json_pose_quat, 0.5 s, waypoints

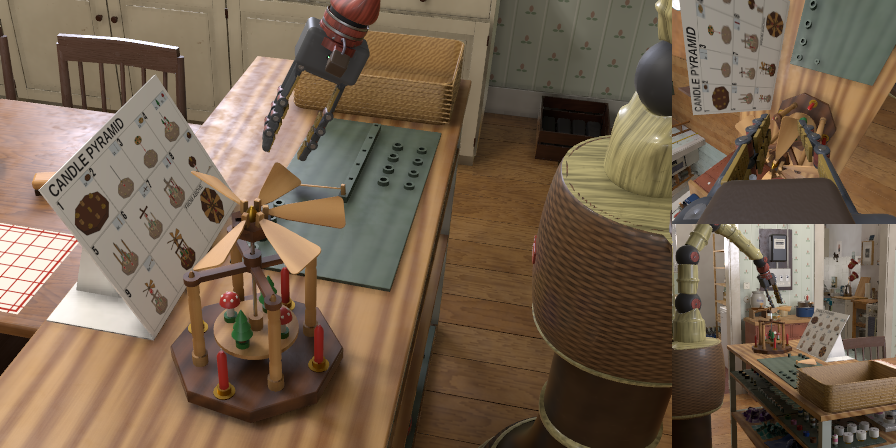R 602 288 327, 39 13 -91, -88 -25 -41, 44. Base. Camera 307 1301 907, 17 -80 -57, -97 -22 2
{"arm": {"position": [0.602, 0.288, 0.327], "rotation": [0.174, -0.782, 0.587, -0.119], "gripper": 0.044}, "base": [0.000, 0.000, 0.000]}

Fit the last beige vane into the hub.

{"arm": {"position": [0.618, 0.131, 0.268], "rotation": [0.201, -0.923, 0.322, -0.060]}}
